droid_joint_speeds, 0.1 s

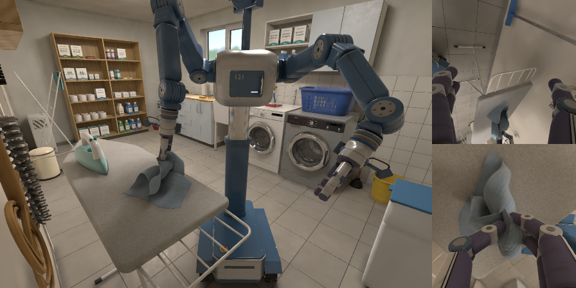R joints 139 16 114 127 28 30, 494 -330 1004, 4 -19 -98, -99 -12 -2, 3, tips 0 -5 143, 12 14 148, -12 16 149. L joints 108 4 54 46 -52 110, 730 129 1011, 20 -57 -79, 75 -43 50, 126, tips 0 75 145, 12 -74 147, -12 -74 147. Torso joints 838. Camera 1152 -136 1296, -94 -1 -34, -1 100 0

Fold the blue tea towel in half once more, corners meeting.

[-0.01, -0.04, -0.01, 0.05, -0.01, -0.02, 1.00, 0.000, 0.000, 0.000, 0.000, 0.000, 0.000, 0.000, 0.000, 0.000, -0.02, 0.01, -0.03, -0.01, -0.02, 0.00, 0.00, 0.000, 0.000, 0.000, 0.000, 0.000, 0.000, 0.000, 0.000, 0.000, 0.000]
